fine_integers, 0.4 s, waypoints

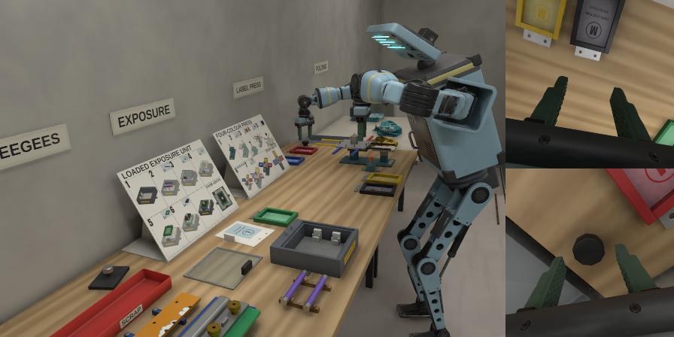R 551 -529 53, -1 -1 -100, 82 57 -1, 59. L 381 201 225, 0 0 -100, 37 93 0, 52. Base. Camera 709 1733 609, 7 -95 -31, -100 -5 -6
55124,-52942,5262,14606,27803,-241,5945,38061,20051,22520,-5838,-30851,63,5208,0,0,0

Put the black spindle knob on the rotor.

55040,-53033,2144,15131,27507,-114,5945,38063,20058,22520,-5837,-30850,63,5208,-8,0,-3
